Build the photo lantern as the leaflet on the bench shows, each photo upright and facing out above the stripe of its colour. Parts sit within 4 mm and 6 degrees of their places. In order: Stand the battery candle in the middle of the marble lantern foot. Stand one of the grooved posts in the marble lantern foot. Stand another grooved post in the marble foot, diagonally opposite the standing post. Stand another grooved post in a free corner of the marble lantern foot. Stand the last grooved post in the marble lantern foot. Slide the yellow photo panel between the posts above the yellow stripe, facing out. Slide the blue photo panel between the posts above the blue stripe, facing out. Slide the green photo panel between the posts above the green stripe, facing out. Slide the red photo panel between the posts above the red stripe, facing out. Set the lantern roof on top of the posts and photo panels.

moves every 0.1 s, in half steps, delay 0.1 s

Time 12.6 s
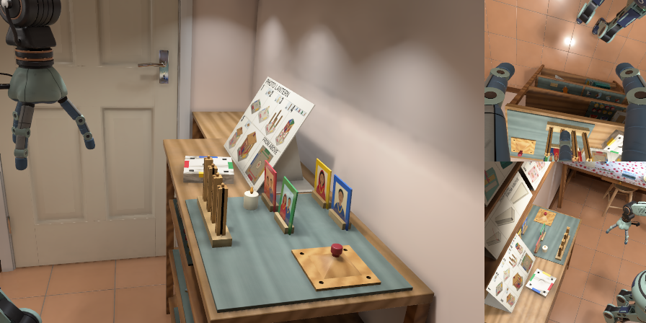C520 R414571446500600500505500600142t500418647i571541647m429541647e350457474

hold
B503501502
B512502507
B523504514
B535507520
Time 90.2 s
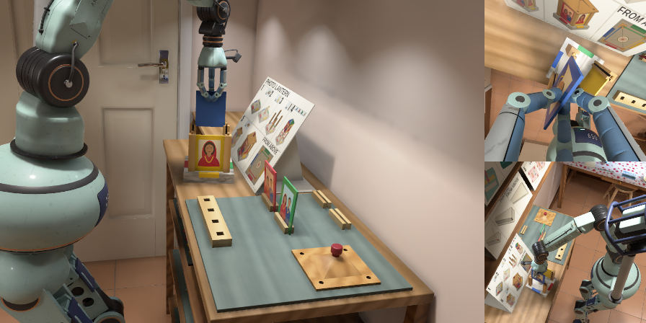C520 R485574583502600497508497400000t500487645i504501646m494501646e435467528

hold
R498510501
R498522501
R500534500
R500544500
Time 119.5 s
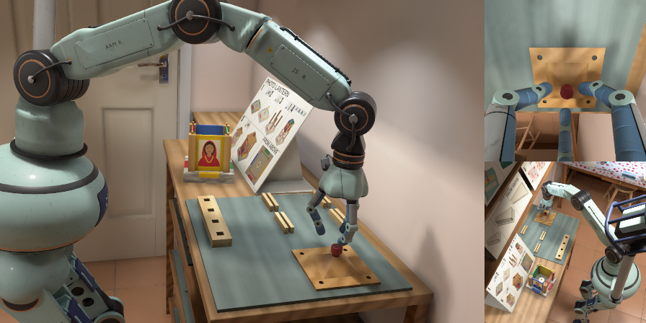C520 R559610449499600501596501472041t500471647i525514647m475514646e484513475

hold
hold
R500500500
R500502500
R500508500
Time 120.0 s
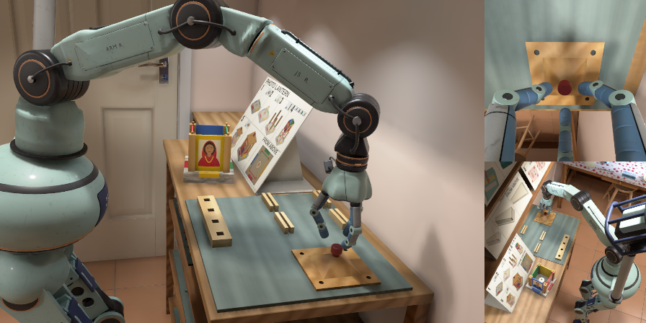C520 R559610448500600500596500472041t500471647i525514647m475514646e484513474

R497514499i499499500
R497528499t500505499i494496498m506496498
R500538500t500505500i496497500m504498500
R501530502t500501500i499500500m500499500
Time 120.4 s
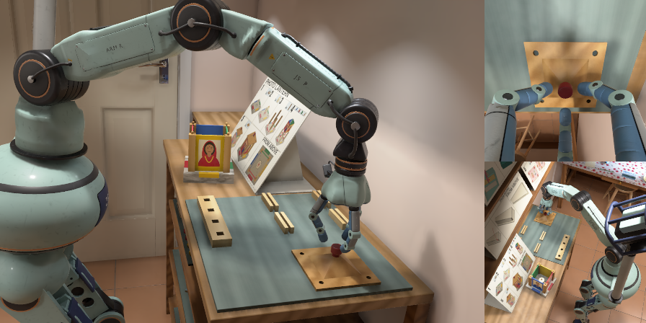C520 R559615448500600500596500472035t500474646i522512646m478513646e485516474

R500512500t500507498i491495497m508495497
Rt500501500i499500500m499500500
R500502500t500506498i493496497m507496498
Rt500502501i499500502m500500502
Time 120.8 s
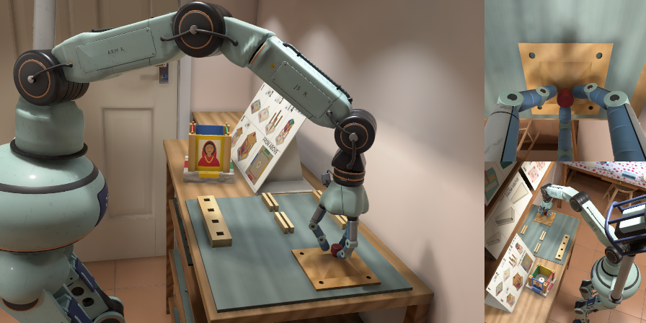C520 R559618448500600500596500472026t500478646i518510645m481510645e486517474

Ri499499502m501500502
Rt500502502i504502502m501500502
Rt500504500m504498500
Rt500505500m505497500
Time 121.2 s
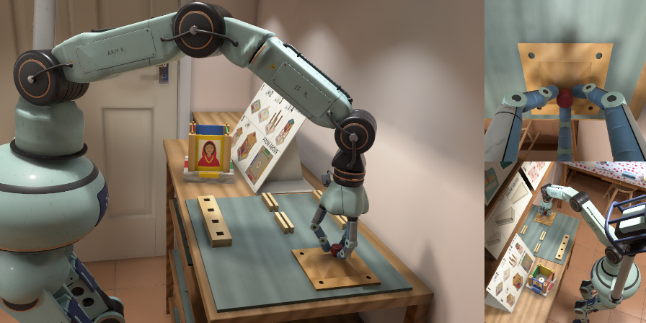C520 R559618448500600500596500472023t500482647i519511647m483510647e486517474

Rt500502499i498499499m502499499
Rt500506497i489494495m509495495
Rt500509495i485492493m512493492
Rt500511495i484491493m514492492
Rt500512494i483490491m516491491
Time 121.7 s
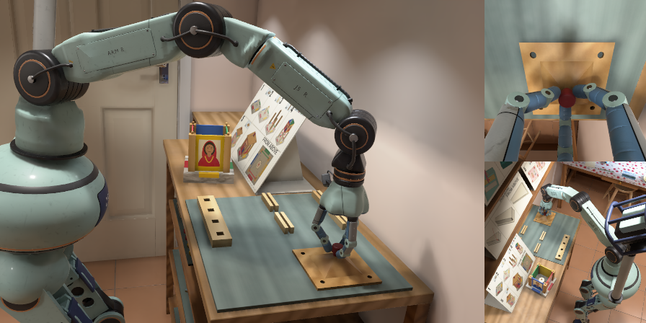C520 R559618448500600500596500472018t500485646i517510646m486508646e486517474

Rt500513493i482490490m517490490
hold
hold
R498488501
R498474504
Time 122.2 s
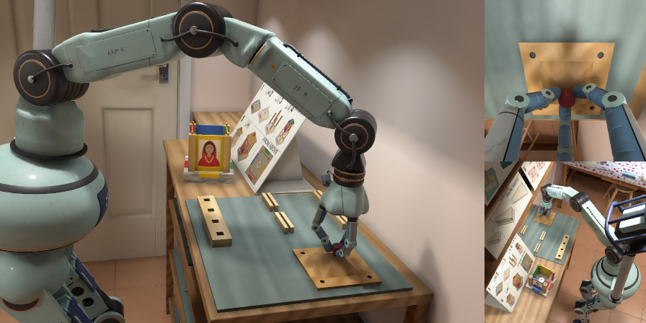C520 R559618448500600500596500472017t500485645i517510646m486508646e485517474

R489460516
R477450535500502500500
R467446556t500515492i480488488m519489488
R458448572500504500500t500517491i477486486m521488486
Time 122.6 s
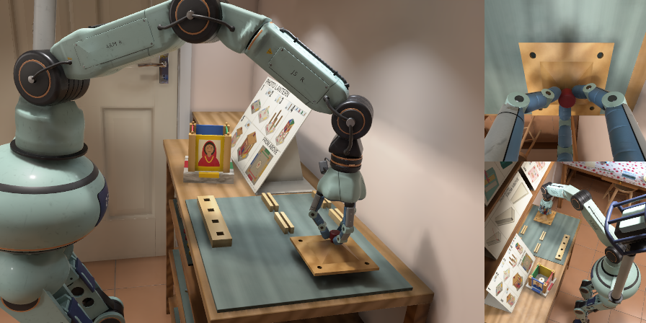C520 R555609454500600500596500471017t500485645i517510646m486508645e481504479

R452454578t500518490i475485484m524487484
R450460581501504502500
R450464581m523487484
R448466582501504502500
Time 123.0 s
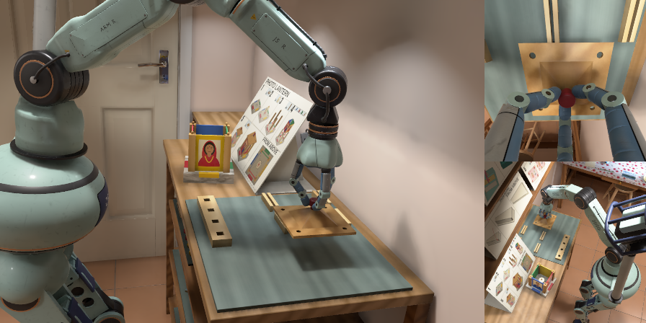C520 R545599471501600500595499469017t500485645i517509646m487507645e472489489

R447470585
R448472587501504502500
R447474585
R449476584501504502500
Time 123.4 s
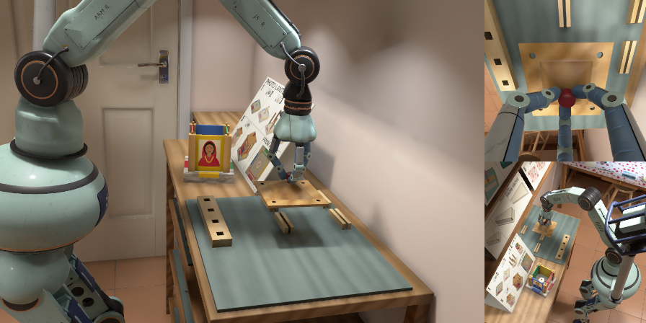C520 R534593490500600500594500466017t500485645i517509646m487507645e462478498

R448476587
R447476585501504502500
R449472584500504500500
R449466584500504500500
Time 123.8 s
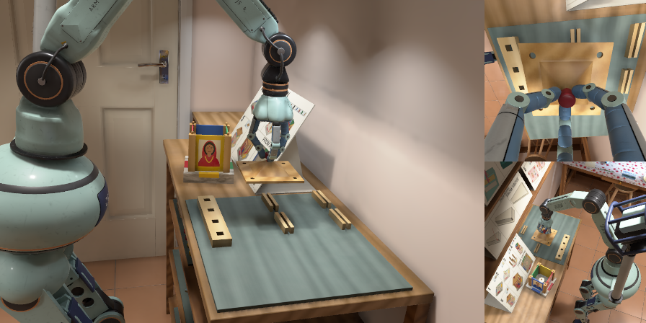C520 R522588508500600500593500464017t500485645i517509646m487507645e452471505

R448464582
R450464581501504502500
R451466583
R449470584501502502500
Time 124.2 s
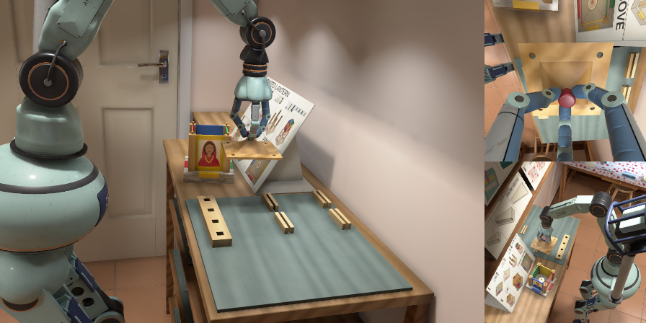C520 R511580527501600499592499461017t500485645i517509646m487507645e442466510

R447478585503504501500
R447484585
R448492590501502502500
R449498589501502502500
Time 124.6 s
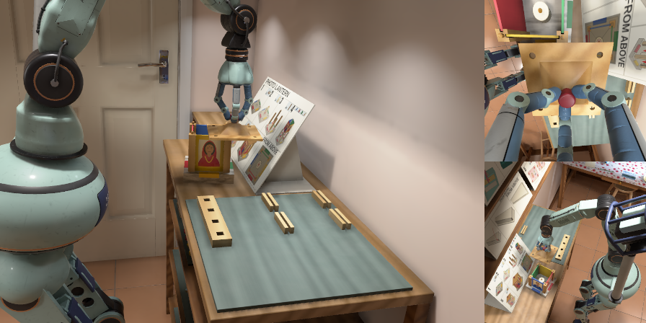C520 R499576546501600499591499459017t500485645i517509646m487507645e436463514

R452506585501504502500
R453510579
R460512568503502501500i474486483m522486485
R470510554
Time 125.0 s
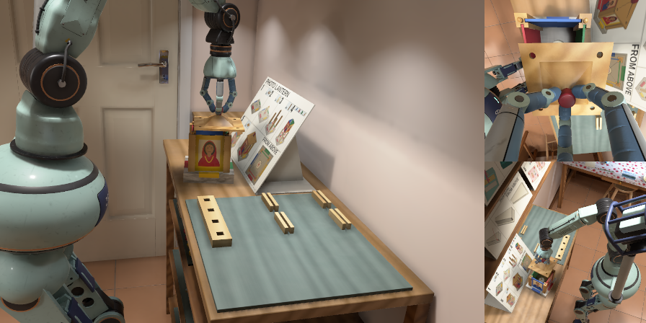C520 R489577564500600499590499457017t500485645i517509646m487507645e434464520

R480508539
R487506525
R493504511
hold
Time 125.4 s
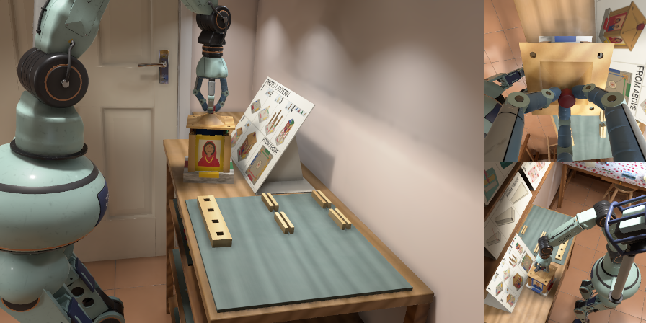C520 R484579572500600500590500457017t500485645i516509646m486507645e435465523

hold
hold
R501502502
R502506503
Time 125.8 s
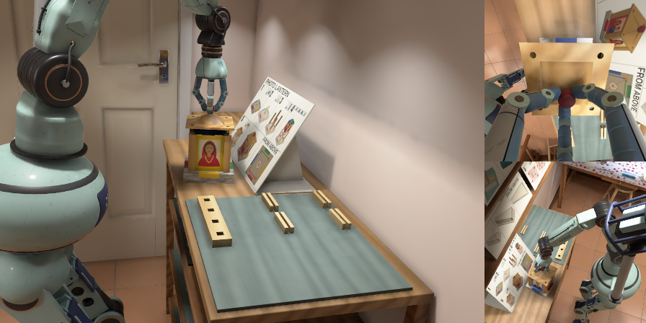C520 R484579572500600500590500457017t500485645i516509646m486507645e435465523

R501512502t499518490i475485483m523487485
R500516500
R502516499
R502514499
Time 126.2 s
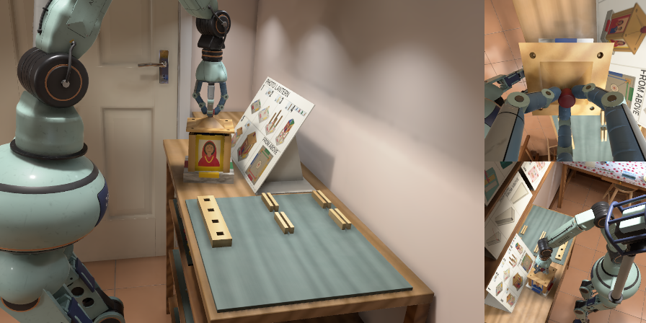C520 R485583572500600500590500457017t500485645i517509646m486507645e436466524

R500512500
R500508500
R500504500
hold
hold
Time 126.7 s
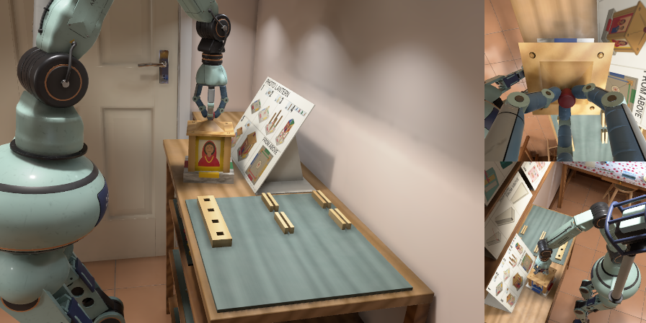C520 R485584572500600500590500457018t500484646i517510646m486507646e437467525

Rt500510496i487492493m512493494
Rt500500501i499500500m501500500
Rt500498500i502501500m498501500
Rt500496500i503502500m497502500
Rt500491499i507504500m492505500
R500502500t500491500i507504500m491506500
Ri503502500m494504500
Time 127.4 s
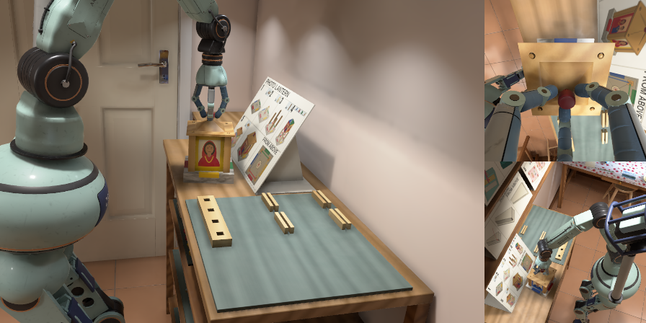C520 R485585572500600500590500457034t500476646i523513646m479512646e437467525

hold
Rm500500501
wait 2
R500488500
R498472501t500493501i505503501m494504500
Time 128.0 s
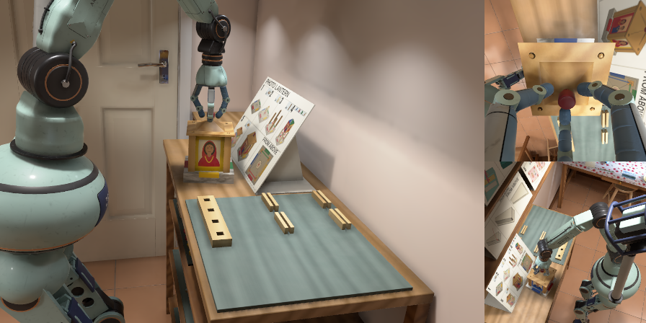C520 R485584572500600500590500457038t500473646i524514646m476513647e437466525

R494456499
R486444497i505503500
R466436491t500486500i513508500m488507500
R445432485t500495500i504503500m496502500
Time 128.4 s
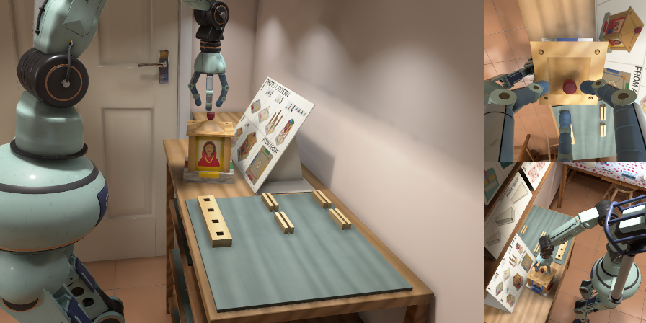C520 R481572571500600500590500457056t500464647i531518647m469518647e430462519

R432436482t500487500i512507500m488507500
R429442481t500488500i511506500m489506500
R438454485
R449466487t500495499
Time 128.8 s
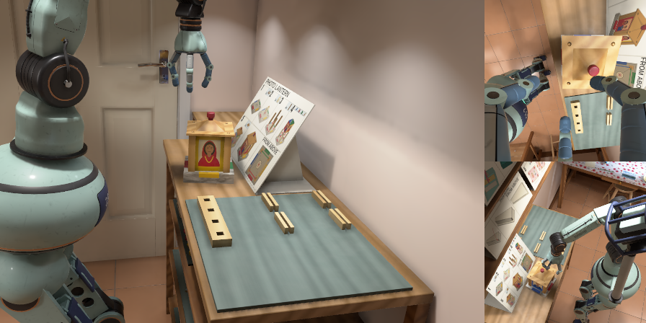C520 R466559567501600501590499457085t500449647i543525647m457525647e417457507

R463476490
R475486494
R487494499
hold
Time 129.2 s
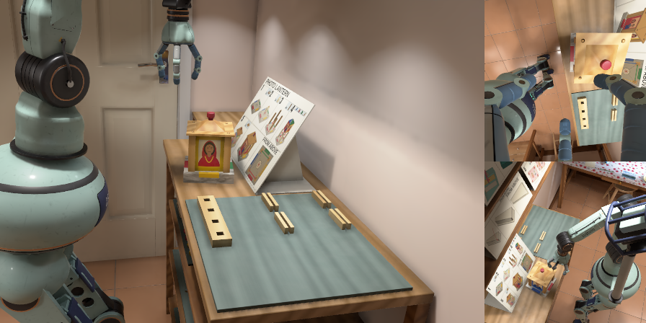C520 R460556566500600500590500457088t500447646i545526647m455526647e413456503

R500500500
hold
hold
hold
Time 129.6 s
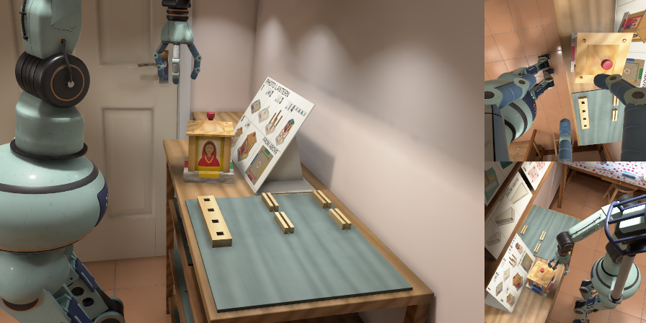C520 R460556566500600500590500457088t500447646i545526647m455526647e413456503

hold
hold
hold
hold
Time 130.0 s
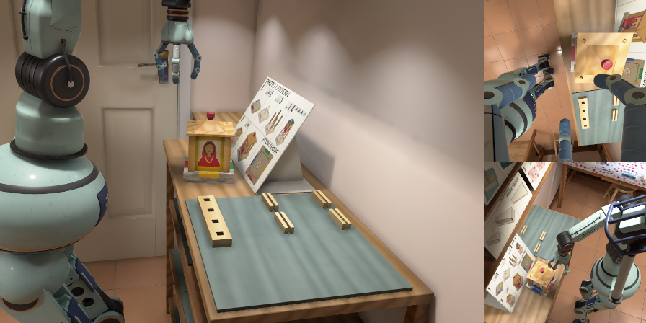C520 R460556566500600500590500457088t500447646i545526647m455526647e413456503

done
